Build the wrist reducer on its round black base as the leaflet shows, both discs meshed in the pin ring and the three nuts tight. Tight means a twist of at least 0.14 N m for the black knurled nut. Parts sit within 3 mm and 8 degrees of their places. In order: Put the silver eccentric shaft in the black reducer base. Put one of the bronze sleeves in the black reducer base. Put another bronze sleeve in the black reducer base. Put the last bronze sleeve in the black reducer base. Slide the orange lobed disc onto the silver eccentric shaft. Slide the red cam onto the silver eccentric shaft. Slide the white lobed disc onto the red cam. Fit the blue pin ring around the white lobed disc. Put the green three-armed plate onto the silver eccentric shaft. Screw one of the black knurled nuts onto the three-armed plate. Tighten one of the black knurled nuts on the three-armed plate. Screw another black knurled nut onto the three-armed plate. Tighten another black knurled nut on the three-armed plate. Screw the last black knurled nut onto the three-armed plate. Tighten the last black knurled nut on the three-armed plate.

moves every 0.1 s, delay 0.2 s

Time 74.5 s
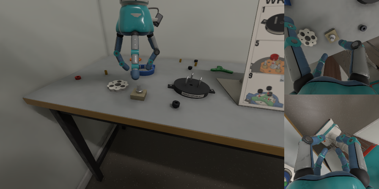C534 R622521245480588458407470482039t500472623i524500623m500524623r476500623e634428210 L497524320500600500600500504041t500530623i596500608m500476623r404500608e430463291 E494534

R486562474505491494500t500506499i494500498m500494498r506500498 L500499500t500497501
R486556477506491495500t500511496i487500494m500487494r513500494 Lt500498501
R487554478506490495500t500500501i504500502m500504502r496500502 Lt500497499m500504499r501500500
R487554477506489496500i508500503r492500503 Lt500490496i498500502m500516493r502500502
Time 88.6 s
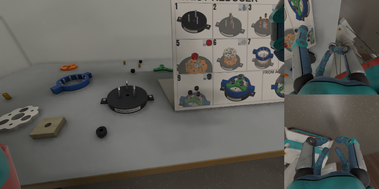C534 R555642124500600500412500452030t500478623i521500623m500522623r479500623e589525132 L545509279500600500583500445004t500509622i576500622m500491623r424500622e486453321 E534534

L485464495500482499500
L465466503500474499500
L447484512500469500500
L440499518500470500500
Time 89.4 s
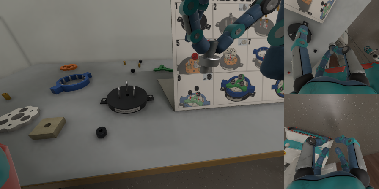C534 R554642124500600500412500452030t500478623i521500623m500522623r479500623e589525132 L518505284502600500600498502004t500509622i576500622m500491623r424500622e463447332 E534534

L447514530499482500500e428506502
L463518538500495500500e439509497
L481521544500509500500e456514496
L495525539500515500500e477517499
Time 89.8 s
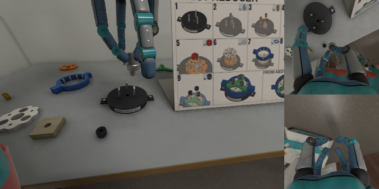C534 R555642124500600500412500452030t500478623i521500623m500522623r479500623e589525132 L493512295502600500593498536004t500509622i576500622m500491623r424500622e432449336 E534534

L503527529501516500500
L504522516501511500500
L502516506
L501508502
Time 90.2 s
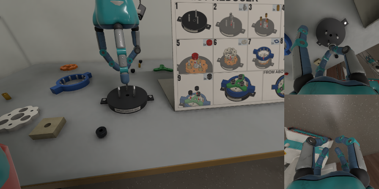C534 R555642124500600500412500452030t500478623i521500623m500522623r479500623e589525132 L489523312502600500598498519004t500509622i576500622m500491623r424500622e420456335 E534534

hold
hold
hold
hold
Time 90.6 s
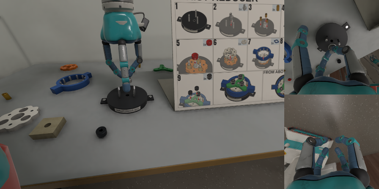C534 R555642124500600500412500452030t500478623i521500623m500522623r479500623e589525132 L490527314502600500599498516004t500509622i576500622m500491623r424500622e421459336 E534534

hold
L500498499500501500500
hold
hold
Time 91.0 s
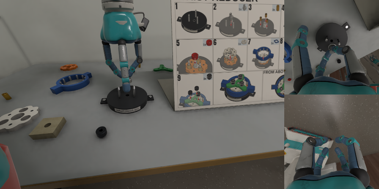C534 R555642124500600500412500452030t500478623i521500623m500522623r479500623e589525132 L490527314502600500599498516004t500509622i576500622m500491623r424500622e421459336 E534534

hold
L499503499500499502500
L498507498500498503500
L499510498
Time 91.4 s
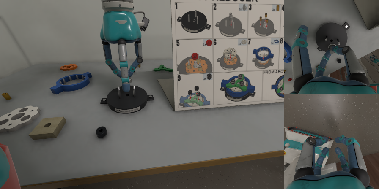C534 R555642124500600500412500452030t500478623i521500623m500522623r479500623e589525132 L490527313502600500599498515004t500509622i576500622m500491623r424500622e421459336 E534534

L500512499t500487492m500520488
L500511500
L500509500
hold
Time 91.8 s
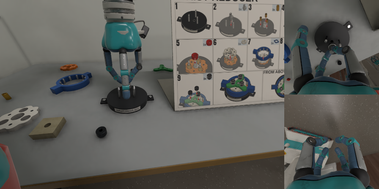C534 R555642124500600500412500452030t500478623i521500623m500522623r479500623e589525132 L489532313499600500599501517004t500509622i576500622m500491623r424500622e423462337 E534534

L500500500
hold
hold
hold
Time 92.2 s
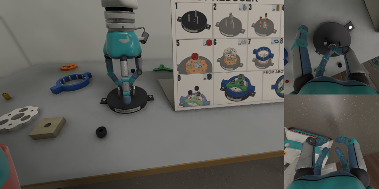C534 R555642124500600500412500452030t500478623i521500623m500522623r479500623e589525132 L489535313499600500599501517004t500509622i576500622m500491623r424500622e423463337 E534534

hold
hold
hold
hold
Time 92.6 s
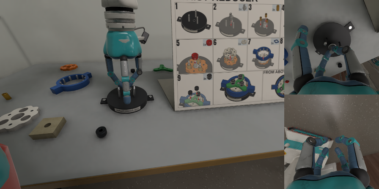C534 R555642124500600500412500452030t500478623i521500623m500522623r479500623e589525132 L489535313499600500599501517004t500509622i576500622m500491623r424500622e423463337 E534534

L500500500
L500501500501501500500
L499502500
L499503499
L500505499
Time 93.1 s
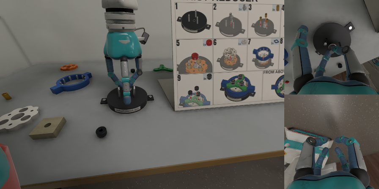C534 R555642124500600500412500452030t500478623i521500623m500522623r479500623e589525132 L490535313499600500599500516004t500509622i576500622m500491623r424500622e423463337 E534534

L500507500
L500505500
hold
hold
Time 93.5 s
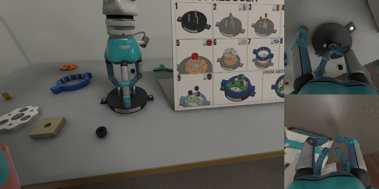C534 R555642124500600500412500452030t500478623i521500623m500522623r479500623e589525132 L489538313499600501599500516004t500509622i576500622m500491623r424500622e424465337 E534534

hold
hold
Lt500494496m500511494
Lt500499500m500501500
Lt500501500m500498500
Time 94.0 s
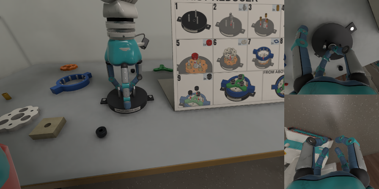C534 R555642124500600500412500452030t500478623i521500623m500522623r479500623e589525132 L489538313499600501599500516004t500509622i576500622m500491623r424500622e424465337 E534534

Lt500502500m500497500
Lt500503499m500496499
Lt500506500i506500497m500494500r494500497
Li512500493m500495500r487500493
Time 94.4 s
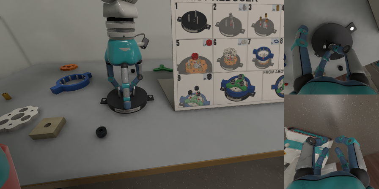C534 R555642124500600500412500452030t500478623i521500623m500522623r479500623e589525132 L489538313499600501599500516009t500511623i576500622m500489624r424500622e424465337 E534534

Li512500493r486500492
Lt500501500i511500493r487500491
Li510500493r491500493
Li507500494r494500495
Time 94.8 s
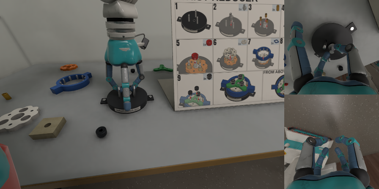C534 R555642124500600500412500452030t500478623i521500623m500522623r479500623e589525132 L489538313499600501599500516019t500517623i587500616m500484623r412500615e424466337 E534534

Li505500496
hold
Li503500497r499500499
Li502500498
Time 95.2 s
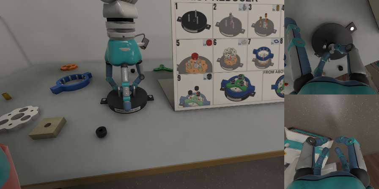C534 R555642124500600500412500452030t500478623i521500623m500522623r479500623e589525132 L489538313499600501599500516020t500517623i594500610m500483623r405500609e424466337 E534534

L500494500t500507500m500493500
L500486500i502500498
L498476503500502500500t500505500
L495467509500505500500e488477495
L489469522500514500500m500499500
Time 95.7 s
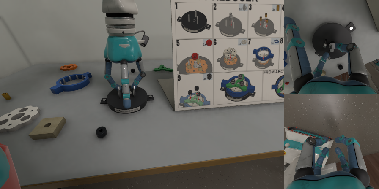C534 R555642124500600500412500452030t500478623i521500623m500522623r479500623e589525132 L489536313499600501599500516029t500522623i595500610m500479623r404500609e424464337 E534534

L481481540499526500500
L476492552499534500500
L475497558500537500500
L478499559501538500500
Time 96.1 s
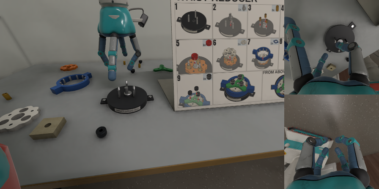C534 R555642124500600500412500452030t500478623i521500623m500522623r479500623e589525132 L485524323500600501600501493033t500523623i595500610m500477623r404500609e414456334 E534534

L482499561501539500500
L486499562501539500500
L490499562501539501500
L495499563501539501500e521507510
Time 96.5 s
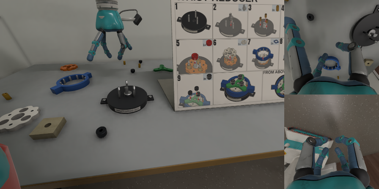C534 R555642124500600500412500452030t500478623i521500623m500522623r479500623e589525132 L475524350500600501581501441033t500523623i595500610m500477623r404500609e406457330 E534534

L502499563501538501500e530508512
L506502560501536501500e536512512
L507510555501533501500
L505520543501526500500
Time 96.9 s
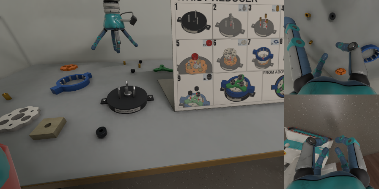C534 R555642124500600500412500452030t500478623i521500623m500522623r479500623e589525132 L472524378500600502535502406033t500523623i595500610m500477623r404500609e414460334 E534534

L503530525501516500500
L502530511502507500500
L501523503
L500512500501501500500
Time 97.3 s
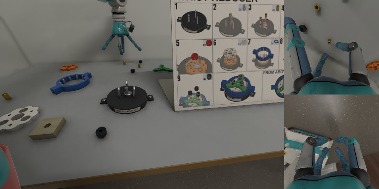C534 R555642124500600500412500452030t500478623i521500623m500522623r479500623e589525132 L474533396500600502497502400033t500523623i595500610m500477623r404500609e430469338 E534534

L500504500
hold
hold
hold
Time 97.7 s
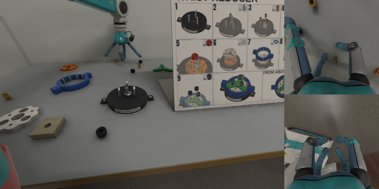C534 R555642124500600500412500452030t500478623i521500623m500522623r479500623e589525132 L474540397500600503495503400033t500523623i595500610m500477623r404500609e432473338 E534534

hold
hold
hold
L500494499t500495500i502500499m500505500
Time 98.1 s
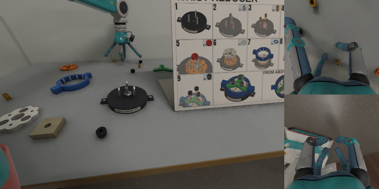C534 R555642124500600500412500452030t500478623i521500623m500522623r479500623e589525132 L475540397500600503495503400033t500523623i595500610m500477623r404500609e432473338 E534534

L500490499
L500492500m500505500
Lt500495498i499500500m500508497r501500501
Lt500500501i501500500m500501499r499500500
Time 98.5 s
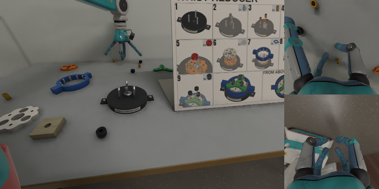C534 R555642124500600500412500452030t500478623i521500623m500522623r479500623e589525132 L475537397500600504495504400025t500519623i595500609m500480623r404500609e431472338 E534534

Lt500500501m500499500
Lt500501501i495500504m500498501r505500504
Li487500510m500499501r513500510
Li487500509r513500510
Li486500509r514500509
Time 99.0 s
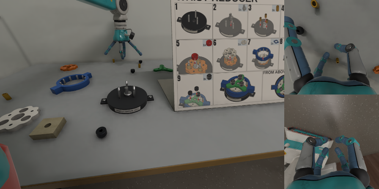C534 R555642124500600500412500452030t500478623i521500623m500522623r479500623e589525132 L475537397500600504495503400022t500518623i595500609m500483623r405500609e431471338 E534534

Li486500508r514500508
Li485500507r515500507
Li485500506r515500506
Li485500505r515500505
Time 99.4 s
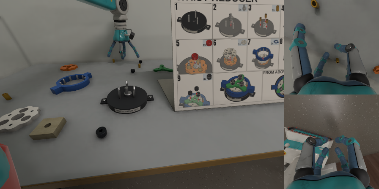C534 R555642124500600500412500452030t500478623i521500623m500522623r479500623e589525132 L475537397500600503495503400022t500518623i579500621m500482623r421500621e431471338 E534534

Li484500504r516500504
Li484500503r516500503
Li484500502r516500502
Li484500501r516500501
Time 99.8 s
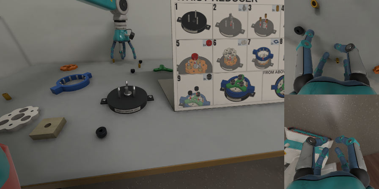C534 R555642124500600500412500452030t500478623i521500623m500522623r479500623e589525132 L475537397500600503495503400022t500518623i561500628m500482623r439500628e431471338 E534534

Li484500500r516500500
Li504500498r496500498
Li489500499r511500499
Li484500498r516500498
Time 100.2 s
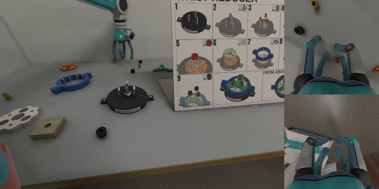C534 R555642124500600500412500452030t500478623i521500623m500522623r479500623e589525132 L475537397500600503495503400022t500518623i541500629m500482623r458500629e431471338 E534534

Li485500498r516500498
Li488500497r512500497
Li492500497r508500497
Li493500497r507500497
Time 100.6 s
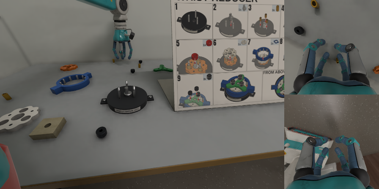C534 R555642124500600500412500452030t500478623i521500623m500522623r479500623e589525132 L475537397500600503495503400022t500518623i529500628m500482623r471500628e431471338 E534534

Li495500497r505500497
hold
Lr502500499
hold
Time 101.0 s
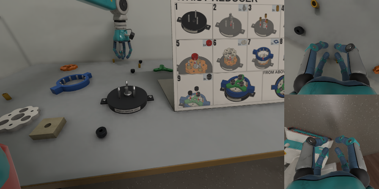C534 R555642124500600500412500452030t500478623i521500623m500522623r479500623e589525132 L475537397500600503495503400022t500518623i519500623m500482623r481500623e431471338 E534534

hold
hold
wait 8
L497498500501495500500
L493498502503490500500
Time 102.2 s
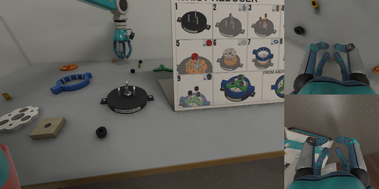C534 R555642124500600500412500452030t500478623i521500623m500522623r479500623e589525132 L475537397500600503495503400022t500518623i518500623m500482623r482500623e431471338 E534534

L490498503505486500500
L489498503506483500500
L489498503507481499500
L489499503506481498500
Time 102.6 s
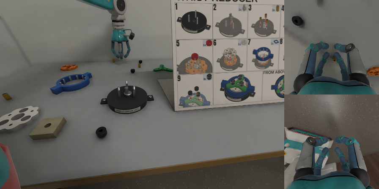C534 R555642124500600500412500452030t500478623i521500623m500522623r479500623e589525132 L472537398499600509512509401022t500518623i518500623m500482623r482500623e428471338 E534534

L488499504506482498500
L489498504507482498500
L489498504507482497500
L488498504507482496500
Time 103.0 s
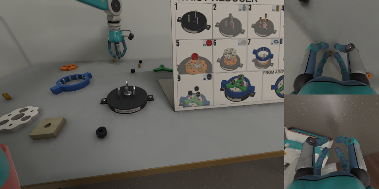C534 R555642124500600500412500452030t500478623i521500623m500522623r479500623e589525132 L467537400498598518539518410022t500518623i518500623m500482623r482500623e422469337 E534534

L488499503506482496500
L489499503506483496500
L490500504506484496500
L490502505506485496500
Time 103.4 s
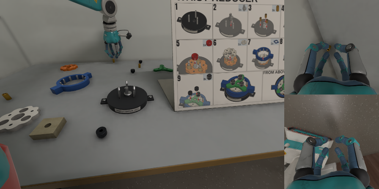C534 R555642124500600500412500452030t500478623i521500623m500522623r479500623e589525132 L462537402497596527563523426022t500518623i518500623m500482623r482500623e417468335 E534534

L493505505505489497500
L496507504502494498500
L498505502501498499500
hold
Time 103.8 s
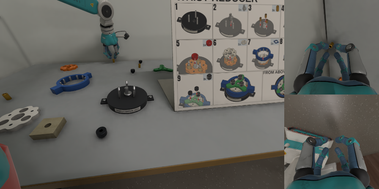C534 R555642124500600500412500452030t500478623i521500623m500522623r479500623e589525132 L458539405496594534578524442022t500518623i518500623m500482623r482500623e413468334 E534534

hold
hold
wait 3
L500502502
L499505504
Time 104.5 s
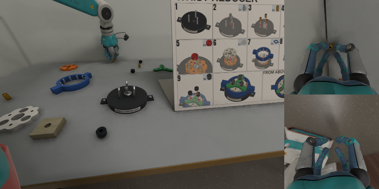C534 R555642124500600500412500452030t500478623i521500623m500522623r479500623e589525132 L458540405496594534578524443022t500518623i518500623m500482623r482500623e413469334 E534534

L499507505
L500507504
L500507502
L500505501
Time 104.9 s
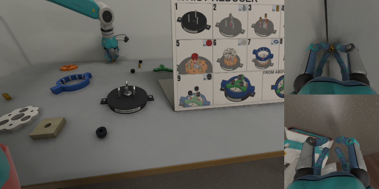C534 R555642124500600500412500452030t500478623i521500623m500522623r479500623e589525132 L458543407496594534578524442022t500518623i518500623m500482623r482500623e415470335 E534534

L500502501
L500500500
hold
hold
